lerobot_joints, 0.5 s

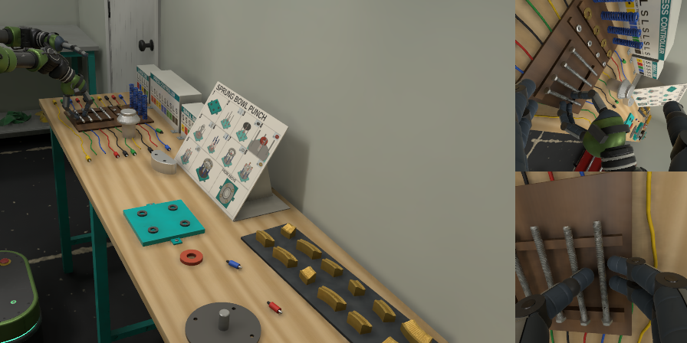R joints -44 6 71 -43 -46 -117, 474 65 34, 14 0 -99, -99 -5 -14, 14, tips 0 -16 145, 12 15 147, -12 15 147. L joints 28 -10 90 95 -77 83, 492 194 177, 49 -62 -61, 43 -43 79, 126, tips 0 75 145, 12 -74 147, -12 -74 147. Torso joints 845. Base. Camera 83 -1884 783, 47 77 -44, 87 -48 9
{"right_j1.pos": -44.1, "right_j2.pos": 6.3, "right_j3.pos": 70.9, "right_j4.pos": -43.3, "right_j5.pos": -46.2, "right_j6.pos": -116.7, "right_grip.pos": 11, "right_thumb_x.pos": 0.0, "right_thumb_y.pos": -16.2, "right_thumb_z.pos": 145.2, "right_index_x.pos": 11.5, "right_index_y.pos": 15.1, "right_index_z.pos": 146.5, "right_middle_x.pos": -11.5, "right_middle_y.pos": 15.1, "right_middle_z.pos": 146.5, "left_j1.pos": 27.6, "left_j2.pos": -9.9, "left_j3.pos": 90.4, "left_j4.pos": 94.7, "left_j5.pos": -77.2, "left_j6.pos": 82.7, "left_grip.pos": 100, "left_thumb_x.pos": 0.0, "left_thumb_y.pos": 75.2, "left_thumb_z.pos": 145.4, "left_index_x.pos": 11.5, "left_index_y.pos": -74.1, "left_index_z.pos": 146.5, "left_middle_x.pos": -11.5, "left_middle_y.pos": -74.1, "left_middle_z.pos": 146.5, "t1.pos": 845.0, "forward.pos": 0.0, "left.pos": 0.0, "turn_left.pos": 0.0}

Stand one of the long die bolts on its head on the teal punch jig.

{"right_j1.pos": -44.1, "right_j2.pos": 6.6, "right_j3.pos": 69.8, "right_j4.pos": -43.9, "right_j5.pos": -45.6, "right_j6.pos": -115.8, "right_grip.pos": 4, "right_thumb_x.pos": 0.0, "right_thumb_y.pos": -12.2, "right_thumb_z.pos": 145.2, "right_index_x.pos": 11.5, "right_index_y.pos": 10.6, "right_index_z.pos": 146.5, "right_middle_x.pos": -11.5, "right_middle_y.pos": 10.6, "right_middle_z.pos": 146.5, "left_j1.pos": 27.6, "left_j2.pos": -9.9, "left_j3.pos": 90.4, "left_j4.pos": 94.8, "left_j5.pos": -77.1, "left_j6.pos": 82.6, "left_grip.pos": 100, "left_thumb_x.pos": 0.0, "left_thumb_y.pos": 75.2, "left_thumb_z.pos": 145.4, "left_index_x.pos": 11.5, "left_index_y.pos": -74.1, "left_index_z.pos": 146.5, "left_middle_x.pos": -11.5, "left_middle_y.pos": -74.1, "left_middle_z.pos": 146.5, "t1.pos": 845.0, "forward.pos": 0.0, "left.pos": 0.1, "turn_left.pos": 0.0}
